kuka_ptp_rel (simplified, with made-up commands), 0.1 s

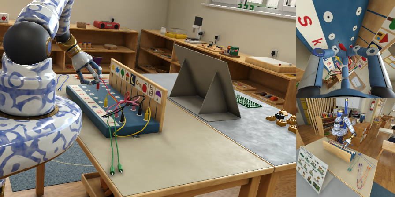R joints -41 60 12 74 123 -69 -48, 549 297 851, 43 -51 -74, 45 -59 67, 2, tips 0 -8 130, 10 4 132, -9 3 133. Torso joints 526. Base. Camera -364 -764 1244, 73 62 -30, 67 -73 12

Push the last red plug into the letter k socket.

PTP_REL {A1 -0.11, A2 0.79, A3 0.05, A4 -0.51, A5 -0.32, A6 0.24, A7 -0.35}
GRIP(0.0)
